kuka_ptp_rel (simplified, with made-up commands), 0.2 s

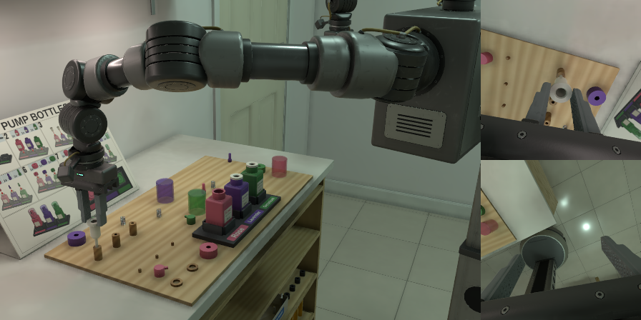R joints 130 40 -122 111 -75 26 156, 489 -311 298, 0 0 -100, 0 -100 0, 110. L joints 101 54 -125 63 -69 18 25, 539 592 109, 0 0 -100, 96 26 0, 30. Torso joints 806. Base. Camera -285 1118 595, 59 -72 -36, -77 -63 0

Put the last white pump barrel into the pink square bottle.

L: PTP_REL {A1 2.85, A2 0.32, A3 0.19, A4 0.76, A5 -2.91, A6 0.07, A7 -0.49}
L: GRIP(20.8)
